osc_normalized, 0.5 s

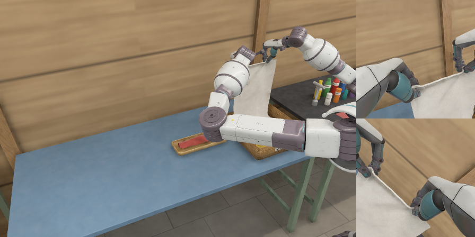R 875 -73 1238, 32 -3 -95, 93 23 30, 0, tips 18 49 153, 31 61 154, 6 63 154. L 861 119 1226, 30 -37 -88, -95 -3 -31, 0, tips 22 -47 153, 30 -66 155, 7 -60 154. Base. Camera -440 1015 1898, 78 -30 -55, -38 -92 -4

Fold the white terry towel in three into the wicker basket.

[0.177, 0.009, -0.112, -0.005, 0.022, -0.001, 1.00, 0.000, 0.000, 0.000, 0.000, 0.000, 0.000, 0.000, 0.000, 0.000, 0.172, 0.005, -0.113, -0.005, 0.029, -0.001, 1.00, 0.000, 0.000, 0.000, 0.000, 0.000, 0.000, 0.000, 0.000, 0.000, 0.000, 0.000, 0.000]
